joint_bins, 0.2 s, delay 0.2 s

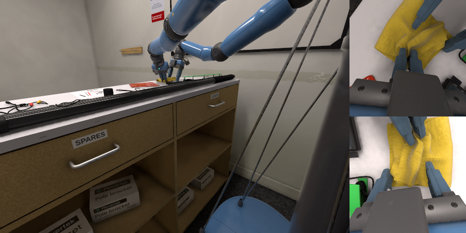R joints 10 53 54 19 -103 -96, 722 -252 922, 11 31 -94, 99 1 12, 66. L joints -25 67 19 26 -59 -50, 740 -183 922, 26 -54 -80, -91 -41 -2, 9. Torso joints 598. Camera -40 567 1041, 64 -69 -34, -74 -67 -2

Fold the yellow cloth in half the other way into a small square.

128 128 128 128 128 128 180 128 118 149 126 116 135 85 128
